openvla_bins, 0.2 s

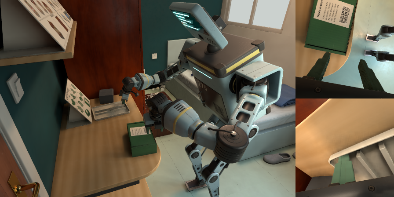R -193 32 1463, -26 69 68, -2 70 -71, 0. L 35 158 925, -4 66 75, 98 -13 17, 60. Base. Camera 1517, -3 -87 -49

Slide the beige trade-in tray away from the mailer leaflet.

143 126 131 128 128 128 0 128 128 128 128 128 128 139 128 128 128
